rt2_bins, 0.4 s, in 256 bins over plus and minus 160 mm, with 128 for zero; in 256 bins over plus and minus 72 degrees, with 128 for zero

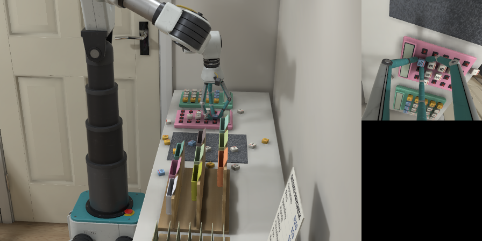R 428 15 35, 7 4 -100, -97 24 -6, 25, tips 0 -19 199, 17 10 200, -17 9 199. Base. Camera 465 -1842 853, -8 91 -41, 100 9 0

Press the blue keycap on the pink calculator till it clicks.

0 129 128 136 128 128 128 214 128 127 128 128 128 128 128 128 128 128 128 128
